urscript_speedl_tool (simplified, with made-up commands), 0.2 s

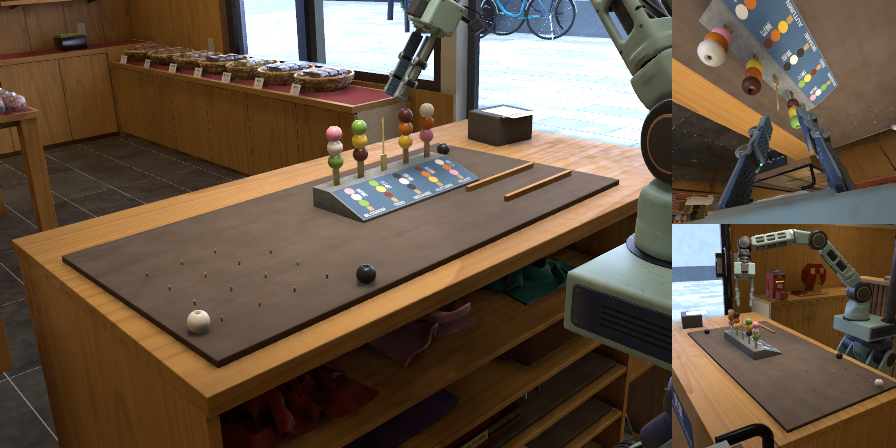R 110 250 1399, -48 87 -11, 30 4 -95, 41. Base. Camera 468, -2 35 94, 100 5 0

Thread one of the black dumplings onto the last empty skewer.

speedl(in_tool([-0.130, 0.173, 0.065, -0.04, 0.41, -0.41]), a=5)
rq_move(180)
set_base([0.000, 0.000, 0.00])
